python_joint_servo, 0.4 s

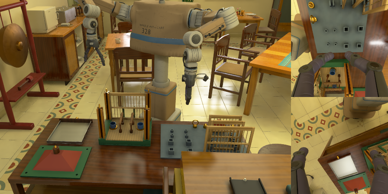R joints 126 41 -128 119 -66 17 73, 345 -303 328, -1 0 -100, 0 100 0, 126, tips 0 -74 146, 0 74 147. L joints 108 41 -125 90 -65 15 -16, 424 353 262, 0 -3 -100, 90 44 -2, 22, tips 0 19 146, 0 -19 146. Torso joints 735. Base. Camera 1468 714 854, -77 -44 -47, -49 87 -1
right.servo_j([2.196, 0.716, -2.236, 2.085, -1.157, 0.292, 1.273])
right.gripper.move(0.126)
right.move_thumb(0.000, -0.074, 0.146)
right.move_index(0.000, 0.074, 0.147)
left.servo_j([1.889, 0.716, -2.187, 1.567, -1.141, 0.262, -0.278])
left.gripper.move(0.022)
left.move_thumb(0.000, 0.019, 0.146)
left.move_index(0.000, -0.019, 0.146)
torso.move(0.735)
base.move(0.000, 0.000, 0.000)

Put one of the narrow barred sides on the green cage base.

right.servo_j([2.195, 0.714, -2.236, 2.082, -1.157, 0.291, 1.272])
left.servo_j([1.868, 0.956, -2.216, 1.549, -1.161, 0.196, -0.535])
